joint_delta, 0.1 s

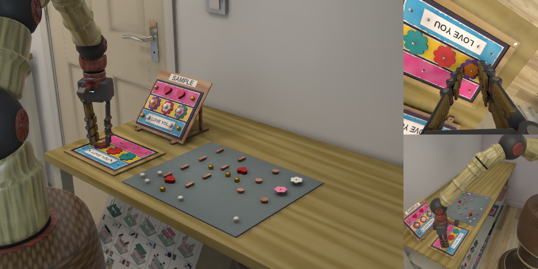R joints -67 45 22 65 0 47 10, 307 667 33, 0 0 -100, -84 55 0, 31. Torso joints 253. Base. Camera 83 -966 716, 29 87 -39, 95 -32 -3

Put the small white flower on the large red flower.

R507477497513501514493508 B500500500
